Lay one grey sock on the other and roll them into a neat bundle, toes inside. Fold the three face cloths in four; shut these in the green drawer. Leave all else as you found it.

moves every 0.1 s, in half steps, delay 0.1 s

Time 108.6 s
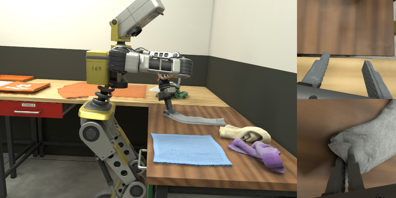C513 R534595576524589462549455425007e540527530 L542570640492588454402500518055e480522693

R502476499522500514500
R504472494525500517500
R505476490525500517500
R506478487524500515500
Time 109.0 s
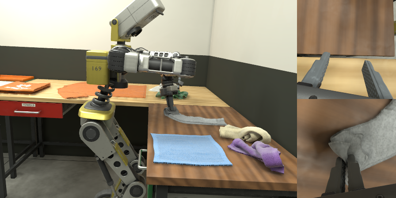C513 R535590575515596476552472420007e542526521 L542570640492588454402500518055e480522693

R508480487524500515500
R510482486525500517500
R511484483526500519500
R512488481526500519500
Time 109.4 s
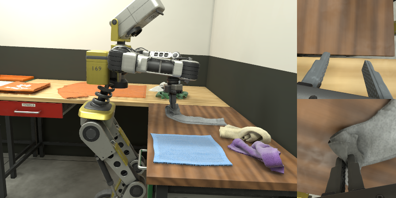C513 R536586572503600495554494416007e543527505 L542570640492588454402500518055e480522693

R512492481528500518500
R513494483528500518500
R511494483525500517500
R507496489516500509500
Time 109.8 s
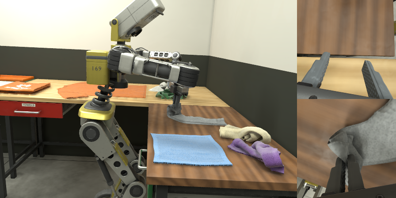C513 R539584568490598516554519418007e540531489 L542570640492588454402500518055e480522693

hold
hold
hold
hold
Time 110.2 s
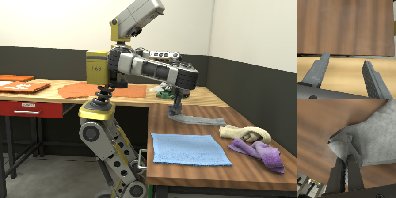C513 R540583567487597521553524419007e538532484 L542570640492588454402500518055e480522693

R506504492512500509500
R509508484525500517500
R510510481530500519500
R509510484528500520500
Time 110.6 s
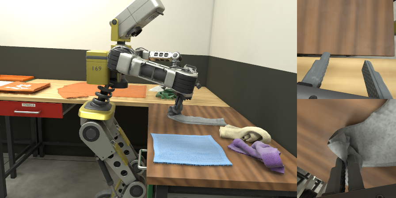C513 R541584565480593532551538422007e535535479 L542570640492588454402500518055e480522693

R510512486528500520500e471524461
R508514487530500519500
R507516489530500519500
R506518492529502517500
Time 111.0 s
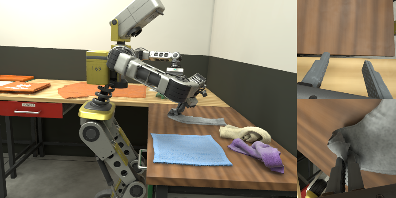C513 R543587562467579551543561434006e529542471 L542570640492588454402500518055e480522693

R504520494529502517500
R501518497528500518510
R498508501517498511500
R497498503505498502509
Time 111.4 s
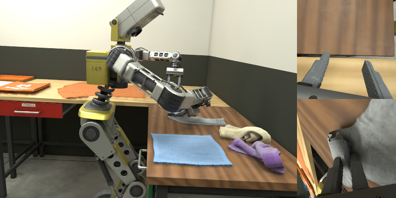C513 R544591561458562566533579448016e523550468 L542570640492588454402500518055e480522693

R498492505500500500500
R498492505498500501503
R504492494
R512492481
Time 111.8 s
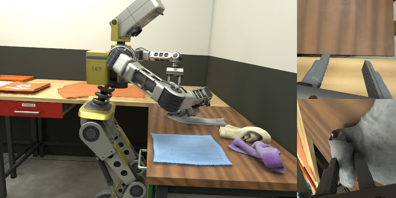C513 R543590562457562566533579448026e523550468 L542570640492588454402500518055e480522693

R518490472497500497500
R518488472494500496504
R515480478486500490500
R509472484478500485503
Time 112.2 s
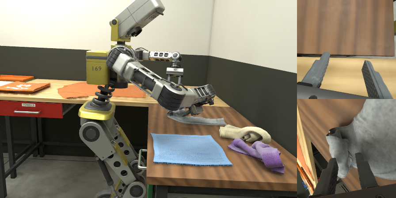C513 R547587556459565564535576446030e523548466 L542570640492588454402500518055e480522693

R501466496472500482500
R496462506471500483504
R491470516470498481500
R488484519470496481503e531460529
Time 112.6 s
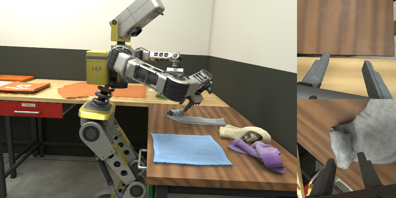C513 R547579556469582548545558432037e527540467 L542570640492588454402500518055e480522693

R486490520470496481500e532462537
R488492519472496482500e532464542
R492494513483498489500e520478527
Le501494502
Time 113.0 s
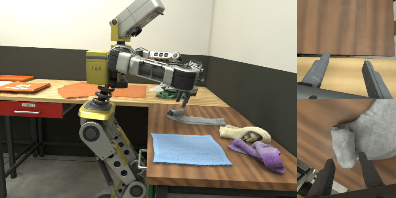C513 R544577560480594529553535423040e534531474 L542570640492588454402500518055e480522693

hold
hold
hold
R495504510488500491503
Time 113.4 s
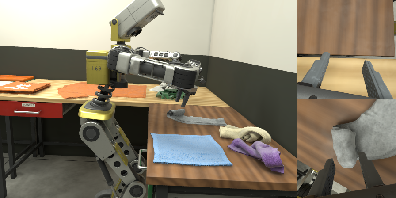C513 R544577560480594528553534423040e535530476 L543570640492588454402500518055e480521693

R490508519475502483505
R485508524470504481500
R487508524472504480500
R490510519472502480500
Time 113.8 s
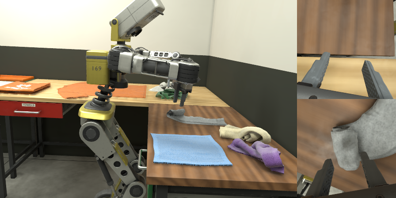C513 R542579564492599511555514417045e539527484 L542570640492588454402500518055e480521693

R491512516472502480500
R492514513472502482500
R493518511471500483500
R493518509471500483500
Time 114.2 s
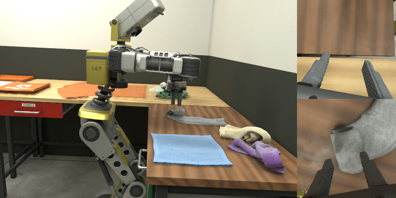C513 R540582568507599490554488417045e543523499 L542570640492588454402500518055e480521693

R494520508472500482503
R497530503483500489500
R499538498494500496500
R503536497
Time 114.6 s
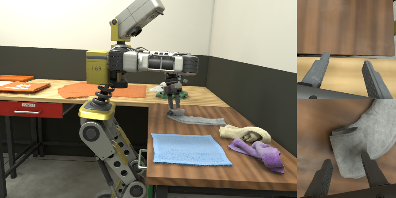C513 R539587569517595474551469420048e543522513 L542570640492588454402500518055e480521693

R502526499
R499520498
R501518497500500500494
R503514497497500499500
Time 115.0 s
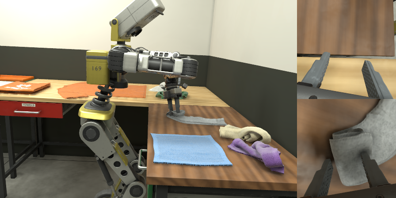C513 R539593568517595474551469420046e543526513 L542570640492588454402500518055e480521693

R503506497494500496493
R502502495492500494500
R504502494492500494490
R504502494489500493490
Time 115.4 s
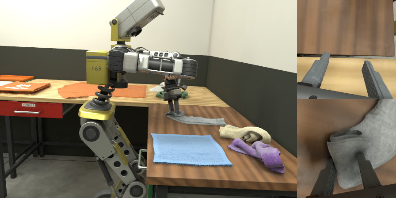C513 R540594567520593469550463422026e543526515 L542570640492588454402500518055e480521693

R502500495487500492494
R502500495486500490500e497484533
R503502497486500490493
R503502497485500493500e495484534
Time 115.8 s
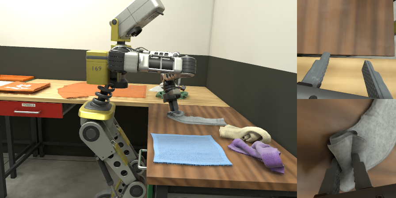C513 R541595566526588460548452426014e542525520 L542570640492588454402500518055e480522693

R502502495487500492493
R502498495
R502498495
R502498495501500502500
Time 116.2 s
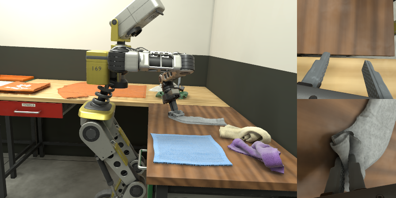C513 R541594566530583454545445430009e542522526 L542570640492588454402500518055e480522693

hold
hold
hold
R500490500513500508500e506486475
R500480500525500517500
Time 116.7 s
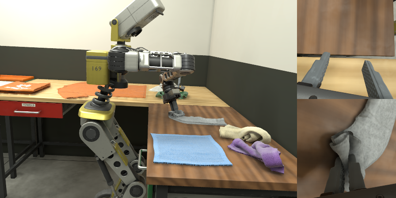C513 R541594565529584454546445430009e542522525 L542570640492588454402500518055e480522693

R504474494528496520500
R508474493528492518500
R507476491528490518500
R509478490528490518500
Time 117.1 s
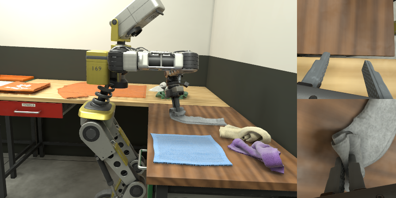C513 R542589564519594472554467423008e543519511 L542570640492588454402500518055e480522693

R511482488526488520500
R512488487524486521500
R514490486523486522500
R514490485523488522500
